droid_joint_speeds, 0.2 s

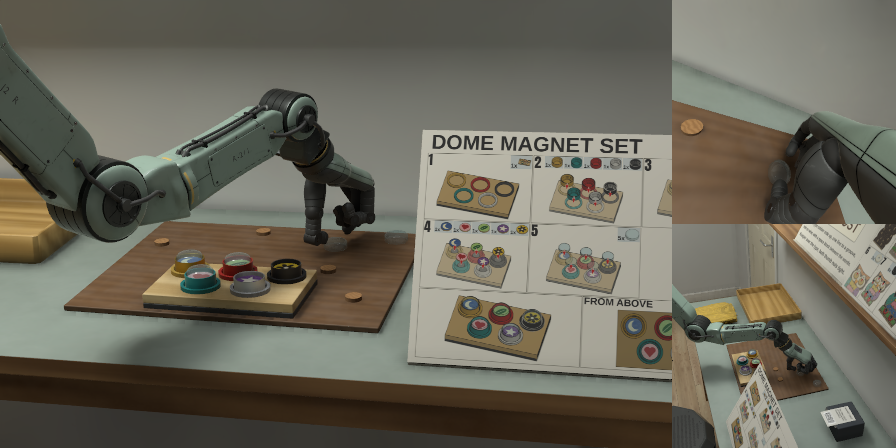R joints 25 31 72 1 -66 -1, 725 -279 22, 0 1 -100, 91 -41 -1, 25, tips 22 26 129, 23 87 131, 8 53 90, -13 49 79. Torso joints 632. Base. Camera -882 -771 622, 90 28 -32, 28 -96 -3

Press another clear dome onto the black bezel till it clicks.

[0.00, -0.01, -0.05, 0.00, 0.06, 0.00, 0.84, 0.000, 0.025, 0.000, 0.000, -0.021, 0.000, 0.000, 0.000, 0.000, 0.000, 0.000, 0.000, 0.000, 0.000, 0.000, 0.00]
